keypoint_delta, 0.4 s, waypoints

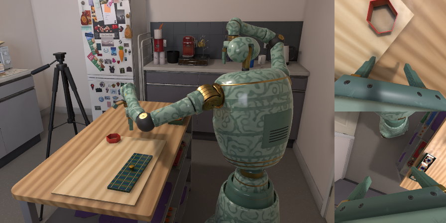R 394 301 1625, 0 100 -1, -89 0 -46, 110. L -222 622 1396, -1 100 0, -22 0 98, 79. Base. Camera 695, -1 36 93, 100 2 0

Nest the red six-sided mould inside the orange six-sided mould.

L409510435511499502486499498 B500500500
